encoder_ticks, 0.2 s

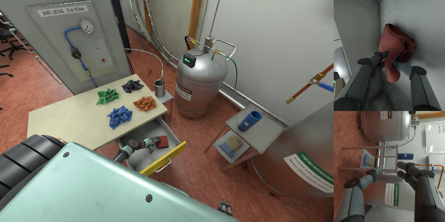R joints -48 3 76 0 52 2, 208 -252 719, 98 3 -17, 17 1 99, 34, tips 0 -26 145, 12 25 146, -12 25 146. L joints -14 12 74 78 -34 -87, 431 225 650, 64 -45 -62, -51 36 -78, 1, tips 0 12 146, 12 -6 148, -12 -7 147. Torso joints 740. Base. Head 22 52. Camera 120 29 1495, 57 23 -79, 37 -93 0
1507,2081,2912,2050,2638,2068,34,0,-26,145,12,25,146,-12,25,146,1889,2188,2888,2932,1667,1059,1,0,12,146,12,-6,148,-12,-7,147,740,0,0,2048,2298,2641

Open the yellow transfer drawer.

1507,2081,2912,2050,2638,2068,34,0,-26,146,12,25,146,-12,25,146,1892,2189,2873,2957,1668,1030,0,0,-14,131,12,17,136,-12,14,136,740,0,0,2048,2296,2640
